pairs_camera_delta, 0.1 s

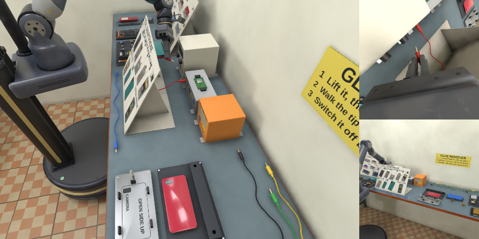R -56 -291 931, 7 98 17, -19 18 -96, 10. Base. Camera 602, 0 -68 -74

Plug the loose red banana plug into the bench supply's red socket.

position x=+4 y=+10 z=+13 rotation rx=-5.4 ry=-3.9 rz=-6.0 grip=-10 | base forward=+0 left=+0 turn_left=+0.0
